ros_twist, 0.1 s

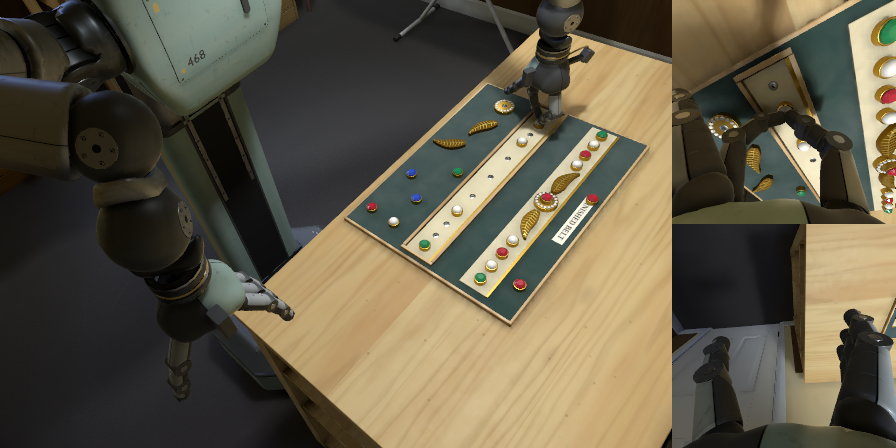R 507 -329 264, 0 0 -100, 0 100 0, 126, tips 0 -75 145, 23 74 147, 0 74 147, -23 74 147. L 489 462 42, 1 1 -100, 87 -49 1, 0, tips 0 10 143, 23 -99 132, 0 -4 141, -23 -98 133. Base. Camera 849 -378 822, -51 36 -78, 71 68 -15

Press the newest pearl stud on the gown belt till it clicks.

right_twist: {linear: {x: 0.000, y: 0.000, z: 0.000}, angular: {x: 0.00, y: 0.00, z: 0.00}}
right_gripper: {position: 0.126}
right_thumb: {thumb_x: 0.000, thumb_y: 0.000, thumb_z: 0.000}
right_index: {index_x: 0.000, index_y: 0.000, index_z: 0.000}
right_middle: {middle_x: 0.000, middle_y: 0.000, middle_z: 0.000}
right_ring: {ring_x: 0.000, ring_y: 0.000, ring_z: 0.000}
left_twist: {linear: {x: 0.000, y: 0.000, z: 0.000}, angular: {x: 0.00, y: 0.00, z: 0.00}}
left_gripper: {position: 0.000}
left_thumb: {thumb_x: 0.000, thumb_y: -0.058, thumb_z: -0.044}
left_index: {index_x: 0.000, index_y: 0.021, index_z: 0.019}
left_middle: {middle_x: 0.000, middle_y: 0.078, middle_z: -0.074}
left_ring: {ring_x: 0.000, ring_y: 0.026, ring_z: 0.017}
cmd_vel: {linear: {x: 0.000, y: 0.000}, angular: {z: 0.00}}
